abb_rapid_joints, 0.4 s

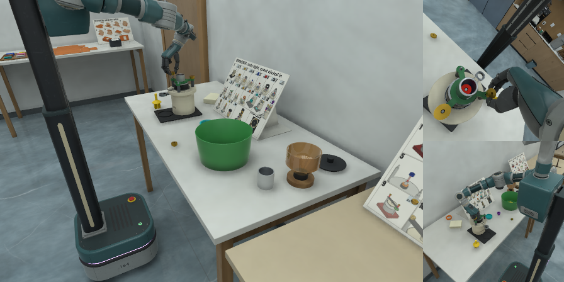R joints 73 -7 -98 49 107 -101 -133, 459 112 957, 0 -1 -100, -98 -19 1, 18, tips 15 30 124, 23 64 126, 6 62 125, -10 43 56, -22 42 51. Torso joints 844. Base. Camera 29 -1288 1333, 36 80 -48, 90 -43 -4
MoveAbsJ [72.6,-7.2,-98.0,48.9,107.1,-100.7,-133.5], vmax, fine, tool0;
g_MoveTo 18.0;
Set_thumb [15.1,29.9,124.4];
Set_index [23.5,63.6,125.6];
Set_middle [5.9,62.2,124.9];
Set_ring [-10.0,43.1,55.7];
Set_little [-21.9,42.0,51.0];
Set_torso [843.9];
Set_base [0.0,0.0,0.0];

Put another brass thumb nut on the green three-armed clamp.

MoveAbsJ [71.0,-8.1,-98.5,46.4,105.8,-100.0,-135.2], vmax, fine, tool0;
g_MoveTo 3.4;
Set_thumb [17.0,44.0,120.6];
Set_index [22.4,56.4,123.7];
Set_middle [5.8,56.1,122.3];
Set_ring [-10.1,43.4,55.4];
Set_little [-21.4,41.6,51.0];
Set_base [0.0,0.1,0.0];
